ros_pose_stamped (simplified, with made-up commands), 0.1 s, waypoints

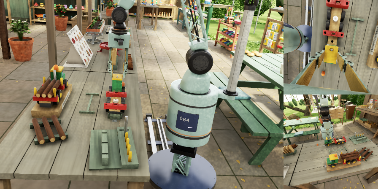R 151 -444 155, 0 0 -100, 36 -93 0, 56. Base. Camera 1509 122 667, -88 -26 -40, -32 95 7
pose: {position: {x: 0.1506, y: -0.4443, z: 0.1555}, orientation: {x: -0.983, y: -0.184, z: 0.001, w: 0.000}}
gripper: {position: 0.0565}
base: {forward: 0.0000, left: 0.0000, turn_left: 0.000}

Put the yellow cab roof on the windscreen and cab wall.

pose: {position: {x: 0.1509, y: -0.4442, z: 0.1558}, orientation: {x: -0.984, y: -0.176, z: 0.001, w: 0.000}}
gripper: {position: 0.0698}
base: {forward: 0.0000, left: -0.0001, turn_left: 0.001}
